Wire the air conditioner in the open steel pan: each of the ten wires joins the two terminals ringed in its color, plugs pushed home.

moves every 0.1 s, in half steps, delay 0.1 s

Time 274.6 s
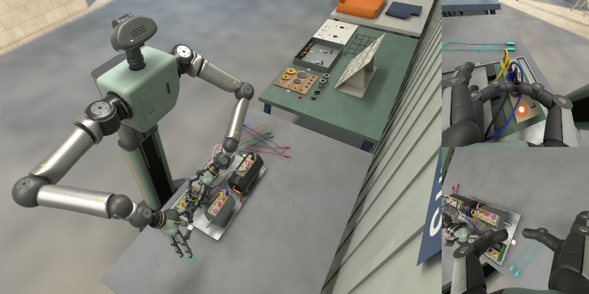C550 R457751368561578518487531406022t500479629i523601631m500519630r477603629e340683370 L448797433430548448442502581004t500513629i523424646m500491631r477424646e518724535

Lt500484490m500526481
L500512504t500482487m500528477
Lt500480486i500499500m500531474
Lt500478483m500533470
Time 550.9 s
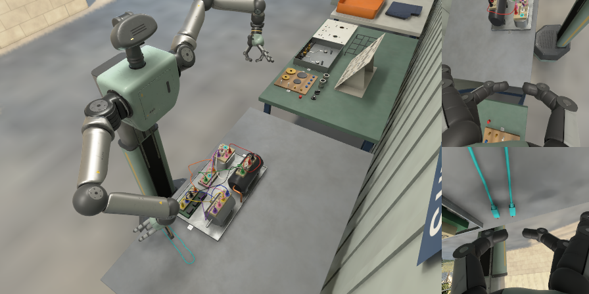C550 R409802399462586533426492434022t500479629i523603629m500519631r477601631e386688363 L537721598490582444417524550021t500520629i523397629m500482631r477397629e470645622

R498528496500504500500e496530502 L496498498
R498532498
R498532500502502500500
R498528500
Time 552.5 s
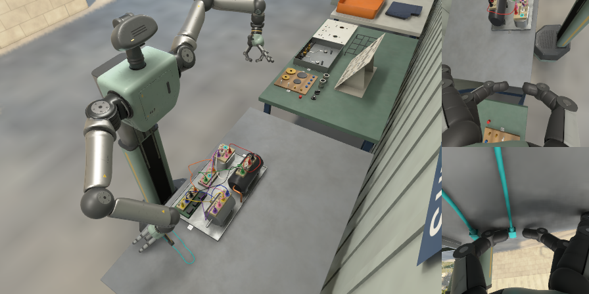C550 R405813394457586527436492424021t500480628i523603628m500519631r477601631e389695364 L537721598490582444417524550021t500520629i523397629m500482631r477397629e470646621

Rt500501501i500499501m500498500r500502498
Rt500504501m500495500
hold
Rt500504501m500495500r500502498
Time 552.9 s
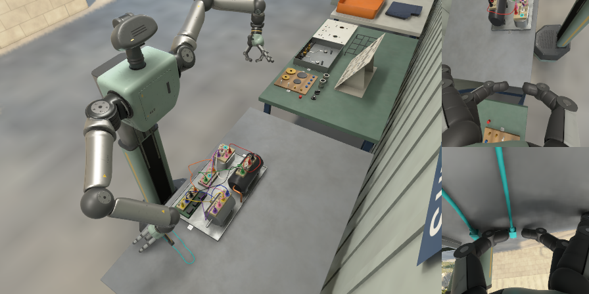C550 R405813394457586527436493424016t500482628i523604628m500515631r477601631e389695364 L537721598490582444417524550021t500520629i523397629m500482631r477397629e470646621

Rt500503500m500495500
Rt500503500m500495500
Rt500503500m500495500
Rt500499500m500498499r500502498
Rt500501499i500495505m500496497r500499500
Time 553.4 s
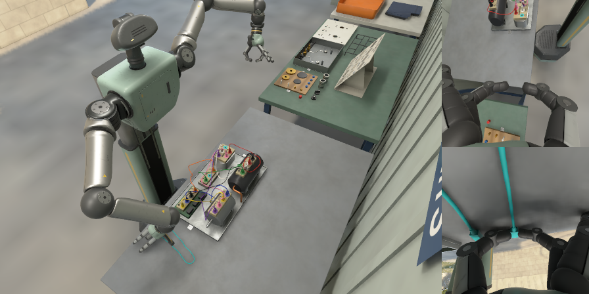C550 R405813394457586527436492424009t500485628i523603628m500511631r477600631e389695364 L536721598490582444417524550021t500520629i523397629m500482631r477397629e470646621

Ri500494505r500496503
Rt500503499i500494505m500495497r500495504
Ri500494505m500495498r500497503
Ri500494505r500499501
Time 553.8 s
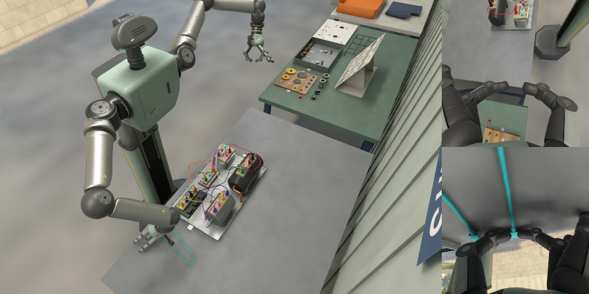C550 R405813394457586527436492424008t500485628i523602630m500510630r477592638e389695364 L536721598490582444417524550021t500520629i523397629m500482631r477397629e470646621

Rr500499500
hold
R498500502t500504499i500494505m500494497
R498488502t500508496m500487492r500496502
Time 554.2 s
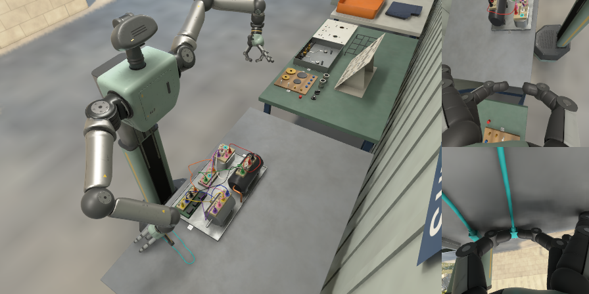C550 R405813394457586526436491424008t500485628i523602630m500510630r477591638e389695364 L536721598490582444417524550021t500520629i523397629m500482631r477397629e470646621

R498474500502502498500t500512493i500494505m500481487r500494504
R500458498504506496500t500511494i500494505m500482489r500493504
R502450496506512494500t500508496i500494505m500487493r500493504
R504446494506516492500t500506497i500493505m500490495r500494503
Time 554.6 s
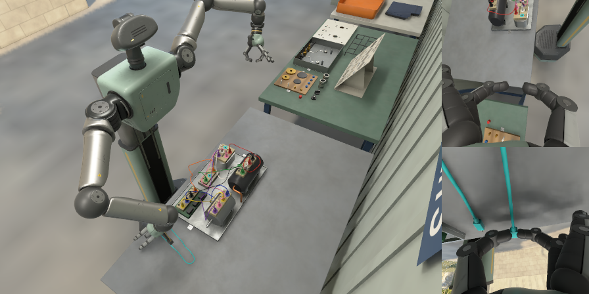C550 R405805394461587530432495426007t500485628i523594636m500509630r477584642e383690363 L537721598490582444417524550021t500520629i523397629m500482631r477397629e470646621

R508444492507516490500r500494503
R508436492507520488500
R508426492509524485500i500497502r500497501
R509414489513530481500i500496502e405470511
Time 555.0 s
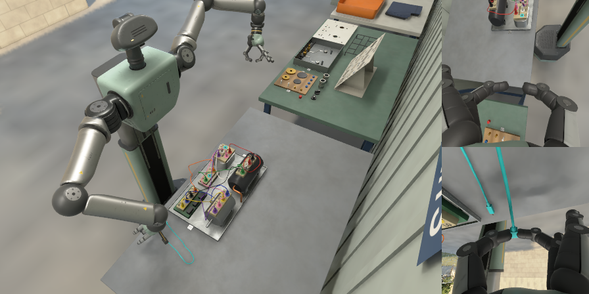C550 R407794393472588538423504436007t500485628i523589640m500510630r477579645e372686362 L537721598490582444417524550021t500520629i523397629m500482631r477397629e470646621

R511404487515536477500t500507497m500488493e391472522
R513398487515538475500t500509496m500486492
R515398487515534475500t500510495i500497502m500484490
R515396485514536473500t500511494i500496502m500482488
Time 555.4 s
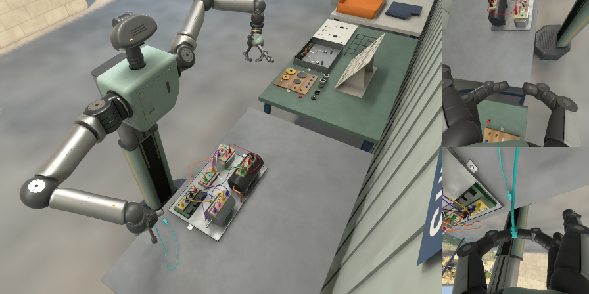C550 R411773390499586551412523459007t500486628i523585642m500510631r477578645e349680366 L536720598490582444417524550021t500520629i523397629m500482631r477397629e470646622

R515398485516540471500t500512492m500480486
R513398487516540473500t500513492i500499500
R511396489516538473500i500498500
R510396491517532475500i500498501
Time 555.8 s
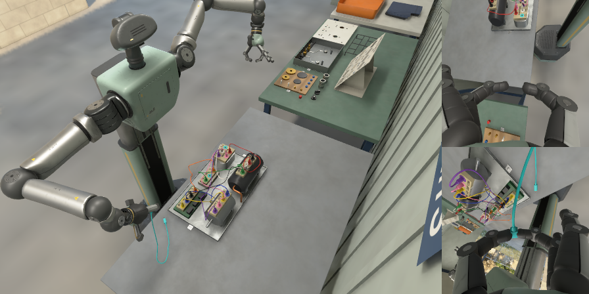C550 R416748388535576556412547492006t500486628i523581644m500510631r477578645e324684380 L536720598490582444417524550021t500520629i523397629m500482631r477397629e470646622

R510392493515530475500i500497501m500479485
R508388494513526477500e455514547
R504386496511524477500e458514542
R502392498511520481500
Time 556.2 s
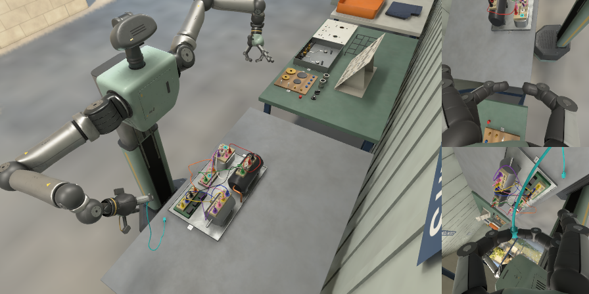C550 R418727386556564553420559512006t500486628i523578645m500510631r477578645e315687387 L536720598490582444417524550021t500520629i523397629m500482631r477397629e471646621

R502394498509518483500
R504400500507514484500
R504410506507510486500e496518506
R511410511505508486500e502518502
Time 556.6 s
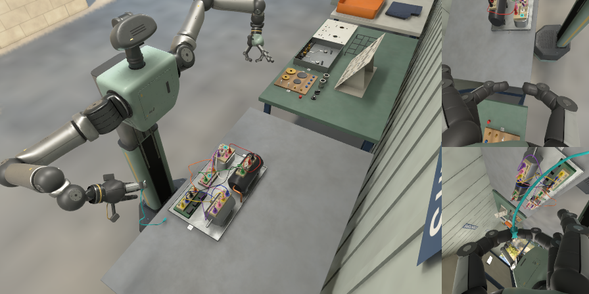C550 R419703386570553548431568526006t500486628i523578645m500510631r477578645e310691393 L536720598490582444417524550021t500520629i523397629m500482631r477397629e471646621

R515408515503508486500e506514496
R519406523503504488500e513504485
R526404529501498488500e522494473
R530414532497494490500
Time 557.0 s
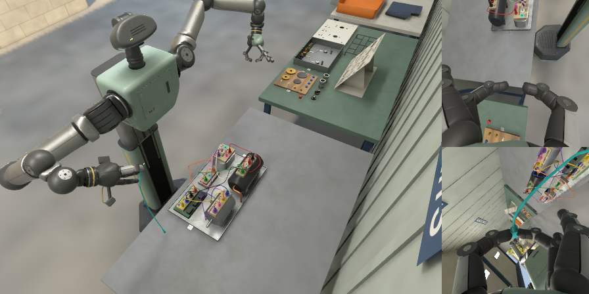C550 R423685390576546546438573530006t500486628i523578645m500510631r477578645e312693392 L536720598490582444417524550021t500520629i523397629m500482631r477397629e471646622

R534430536498492492500
R545440548500488496500
R553448559502484500500
R562446569504482502500
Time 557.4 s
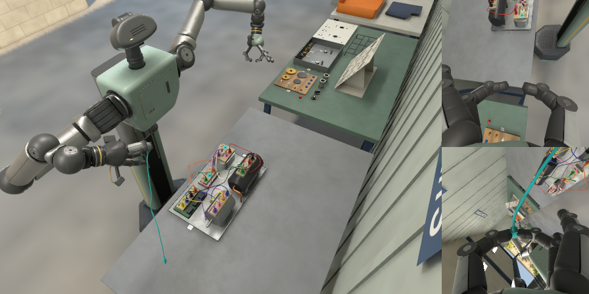C550 R434669401573544553438575523006t500486628i523578645m500510630r477578645e321685382 L536720598490582444417524550021t500520629i523397629m500482631r477397629e471646622

R568442574504480502500
R570446576506482506500
R575450580509482510500
R575460582513482513500
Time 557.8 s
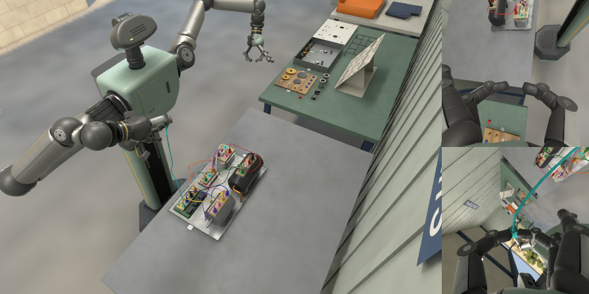C550 R449657418562545564431571517006t500486628i523578645m500510631r477578645e338670371 L536721598490582444417524550021t500520629i523397629m500482631r477397629e471646622

R581468589519484519500e607428472
R583474593521488525500
R583476593524490529500
R586476595526492535500
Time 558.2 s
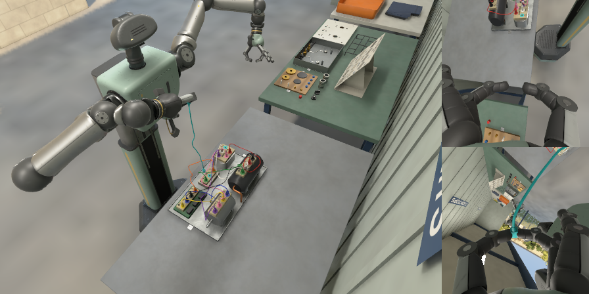C550 R465652435549545575420557518006t500486628i523578645m500510631r477578645e356659367 L536721598490582444417524550021t500520629i523397629m500482631r477397629e470646622

R587478593526498537500
R583478591526504539500e627466515
R581478593527508545500
R581480589525512547500
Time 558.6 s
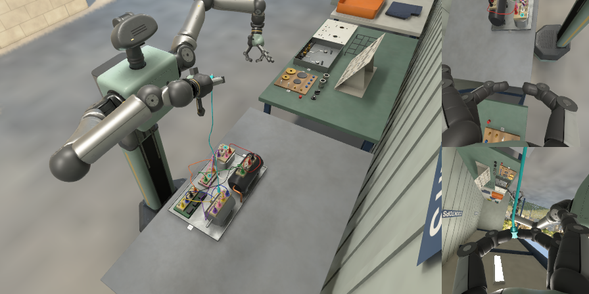C550 R487647459534542584406521527006t500486628i523578645m500510630r477578645e393647370 L537721598490582444417524550021t500520629i523397629m500482631r477397629e470645622

R581482589525514547500
R583484591525518547500
R577488586521520545500
R545494554512514529500e558492537
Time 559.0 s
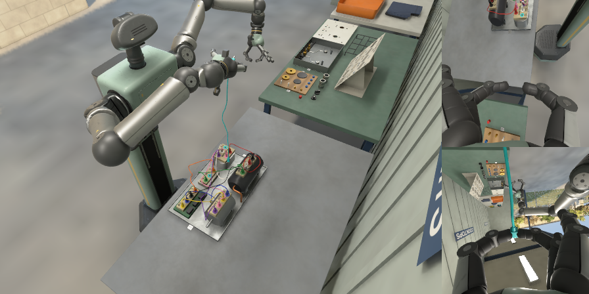C550 R503644477530539587408486538006t500486628i523578645m500510630r477578645e413646377 L537721598490582444417524550021t500520629i523397629m500482631r477397629e470645622

R511496515505506510500e515494513
Rt500511493i500499500m500481487r500499500
Rt500508496i500498501m500486492r500498501
Rt500505497m500490494
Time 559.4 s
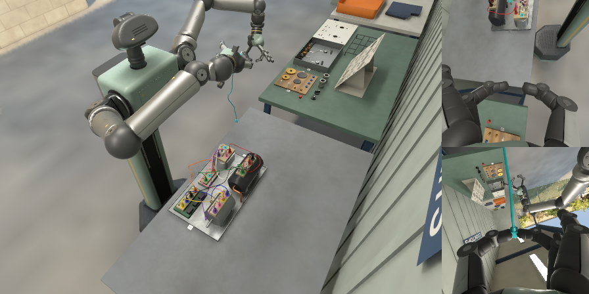C550 R507643481530539587412477541006t500486628i523577645m500510631r477577645e420645382 L536720598490582444417524550021t500520629i523397629m500482631r477397629e470646622

Ri500500501
Ri500501500r500501500
R498498502t500506497
hold
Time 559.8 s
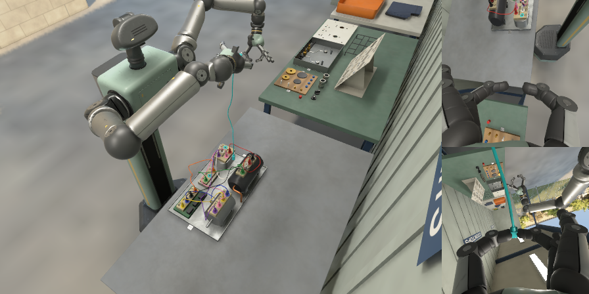C550 R508643481530539587412477541007t500485628i523577646m500510631r477577646e420645382 L537721598490582444417524550021t500520629i523397629m500482631r477397629e470646622

hold
hold
hold
R532502534507508520500
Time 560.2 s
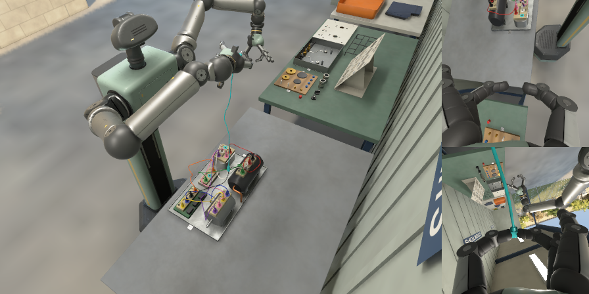C550 R507643481530539587412477541007t500485628i523577646m500510631r477578645e420645382 L536720598490582444417524550021t500520629i523397629m500482631r477397629e470646622

R566508572514518541500
R581520591517524549500m500489494
R581530589517528551500t500508496m500487492
R575538582517530549500t500509495m500485490
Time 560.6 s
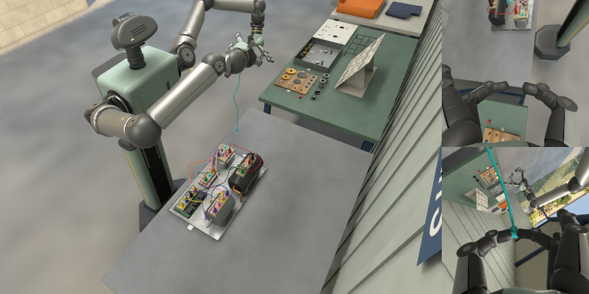C550 R524647499531540586432445550007t500485628i523577646m500510631r477578645e437646397 L537721598490582444417524550021t500520629i523397629m500482631r477397629e470646622

R568542576517532545500t500511494m500483489
R564548572516532541500t500512493m500481487e558520575
R562550567514532535500t500513492m500479485
R560560563512530533500
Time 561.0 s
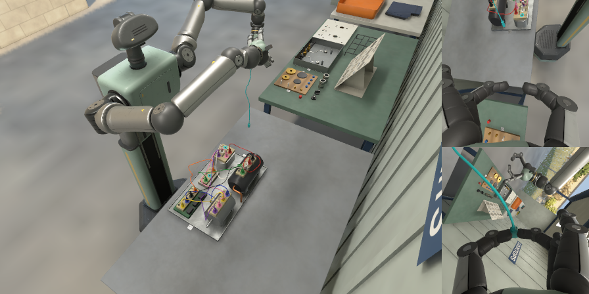C550 R539658515538541583465423554006t500486628i523577646m500510630r477578645e450650412 L536720598490582444417524550021t500520629i523397629m500482631r477397629e470646622

R558568561510530533500
R555574559510530531500
R549570555512530527500
R538566542513528523500
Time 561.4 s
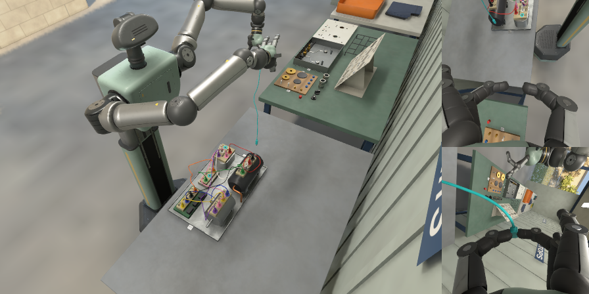C550 R550671526544544578492415553006t500486628i523577646m500510630r477578645e456655424 L537721598490582444417524550021t500520629i523397629m500482631r477397629e470646622

R528564530513526521500
R517560519515524519500t500511493m500481487
R507558514517522517500t500510494m500483489
R498556504517522517500t500506496i500498500m500489493r500498501e506554494
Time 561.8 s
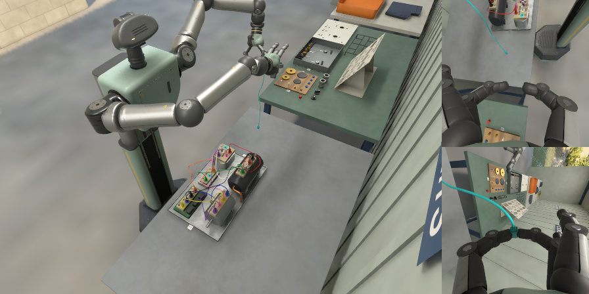C550 R557685533551544574516411543006t500486628i523577646m500510630r477578645e461665432 L537721598490582444417524550021t500520629i523397629m500482631r477397629e470646622

R490552497519520517500t500506497i500499500m500490494r500499500e501550482
R475554485523520517500
R462558472527520516500i500501500
R449558457531520516500
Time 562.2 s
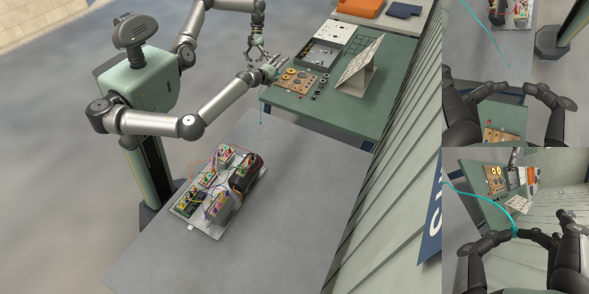C550 R553700530558539572534409522007t500485628i523576646m500510631r477576646e460683423 L537721598490582444417524550021t500520629i523397629m500482631r477397629e470646622

R439554449533520516500
R431552446531520516500e450598431 L496498498
R427554444531520518500e440590433
R420558436533522518500i500501500r500501500e424598432
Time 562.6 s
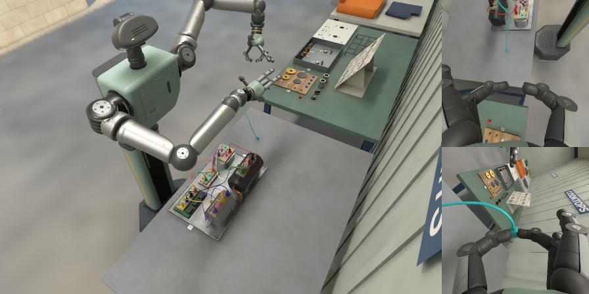C550 R540711519565530570547412494007t500485628i523577646m500510631r477576645e449705407 L537721598490582444417524550021t500520629i523397629m500482631r477397629e470645622

R414558431533522518500t500507496m500488493e410598437
R410562429533522518500t500509495m500486491e398592442
R410562429533522520500t500510495m500484490e391582450
R410566429531524520500t500511493i500500499m500482488e383576457
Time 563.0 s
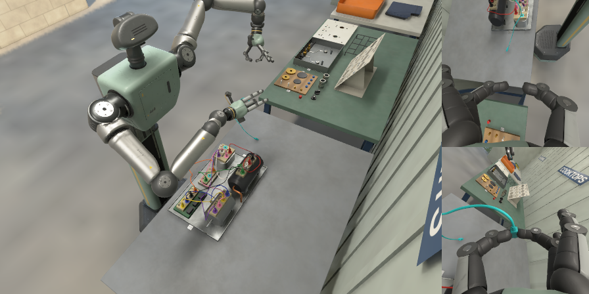C550 R521725503573523565556425464006t500486628i523578645m500510631r477578645e427725394 L537721598490582444417524550021t500520629i523397629m500482631r477397629e470646622

R410566429527524520500t500512492m500480486e380562463
R410568431525522523500t500513492e376548467
R412568431523522525500e376534471
R414572435521524525500e381522479
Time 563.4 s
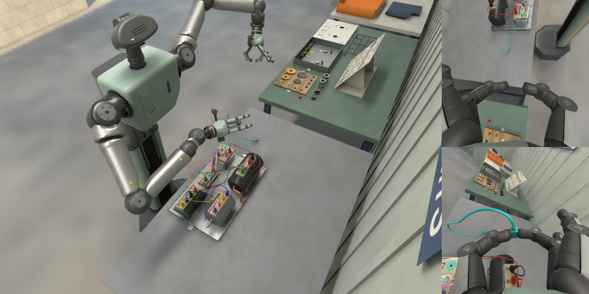C550 R505738490579524557559442444006t500486628i523578645m500510630r477578645e407734387 L537721598490582444417524550021t500520629i523397629m500482631r477397629e470646622

R418578439522524527500
R427584444522524529500
R435588452522522529500t500511493i500499501m500481487
R443590455520522529500t500510494m500483489
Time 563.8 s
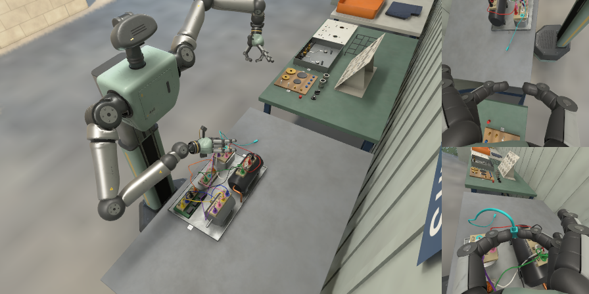C550 R487758475582534546556468424006t500486628i523578645m500510631r477577645e376738383 L536721598490582444417524550021t500520629i523397629m500482631r477397629e470646622

R450586461517518525500t500506496i500498501m500489493r500498501
R456580466513516519500t500505497m500490494r500499500e454496501
R460574470509514518500
R469566476509512518500t500506497i500501500
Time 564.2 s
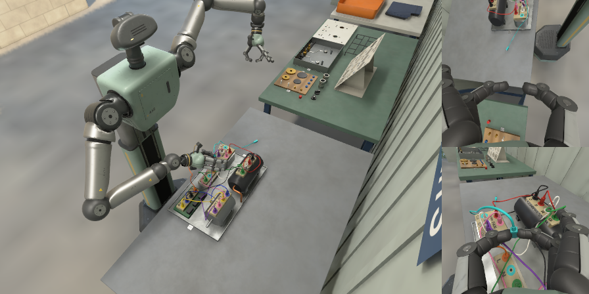C550 R477776468581543540550485415007t500485628i523576646m500510631r477576646e365737384 L537721598490582444417524550021t500520629i523397629m500482631r477397629e470646622

R475558483511512517500
R485552491511510513500
R492546494509506512500
R496540498504504506500
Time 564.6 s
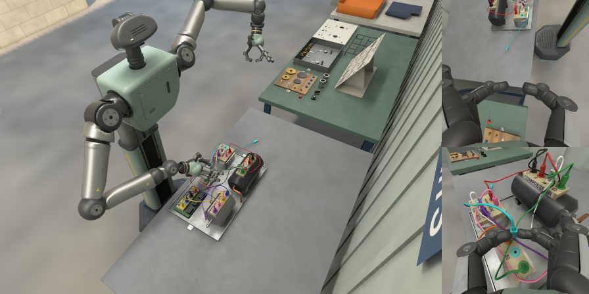C550 R474786465579548538545496411007t500485628i523578645m500510631r477576645e363738385 L536721598490582444417524550021t500520629i523397629m500482631r477397629e470646622

R498530500500502502500
R496516500
hold
hold
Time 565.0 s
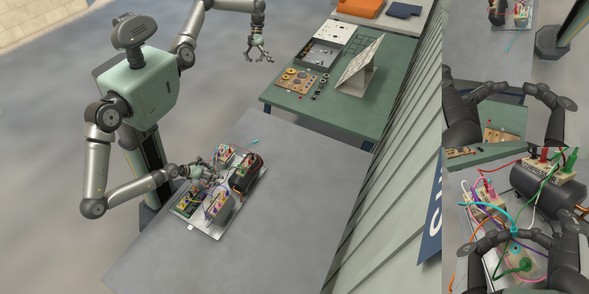C550 R474792465579550537544498410007t500485628i523577645m500510631r477576645e362740387 L537721598490582444417524550021t500520629i523397629m500482631r477397629e470646622

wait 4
R498496498
hold
hold
R496500500
Rt500508497i500501499m500487493r500502499
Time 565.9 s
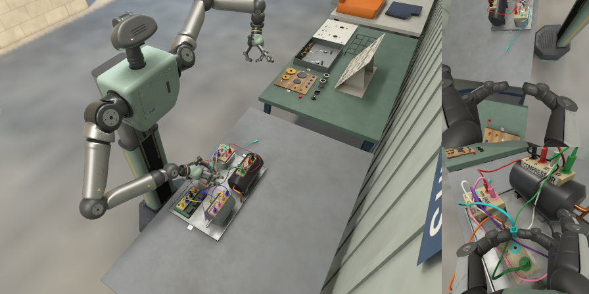C550 R474792465579550537544498410007t500485628i523577645m500510631r477576645e362739386 L537721598490582444417524550021t500520629i523397629m500482631r477397629e470646622

R492502498t500511494m500483489
R486504495
R482506493m500482489
R484508495
